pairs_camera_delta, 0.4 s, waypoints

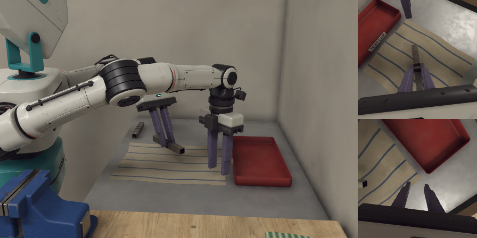R 112 135 1063, -1 95 30, 59 25 -77, 44. L -37 74 1233, 28 96 -8, -79 18 -59, 21. Base. Camera 505, 0 -95 -30

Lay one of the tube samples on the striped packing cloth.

R: position x=+0 y=+0 z=+0 | L: position x=+2 y=+41 z=-2 rotation rx=-0.3 ry=+2.1 rz=+0.6 grip=-12 | base forward=+0 left=+0 turn_left=+0.0
